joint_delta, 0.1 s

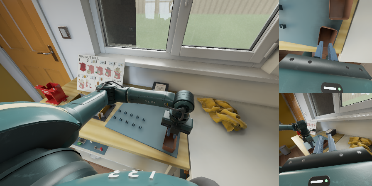R joints 57 91 -77 118 -163 -36 -121, 428 -239 1062, 49 87 0, 87 -49 0, 16. L joints 67 23 -78 108 -110 99 87, 389 42 881, 1 0 -100, 12 -99 1, 17. Torso joints 386. Base. Head 31 39. Camera 103 44 1325, 67 40 -63, 51 -86 0

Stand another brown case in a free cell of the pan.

L485501487496482485498500 E499500
